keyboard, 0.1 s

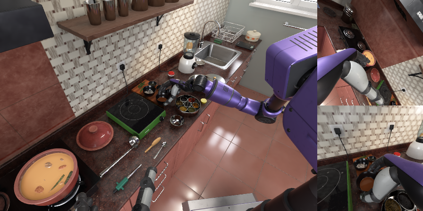R 72 891 1000, -57 81 -13, -23 -1 97, 103, tips 26 14 218, 41 145 219, 11 142 219, -18 75 98, -39 73 89. L -93 460 156, -11 27 96, 89 -40 22, 168, tips 26 18 216, 37 -182 218, 7 -183 219, -22 -184 213, -49 -181 180. Camera 1777, 3 70 71, 100 -4 0

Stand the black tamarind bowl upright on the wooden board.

R> z16 index 0 1 0 middle 0 1 0 ring 0 1 3 little 1 -3 5
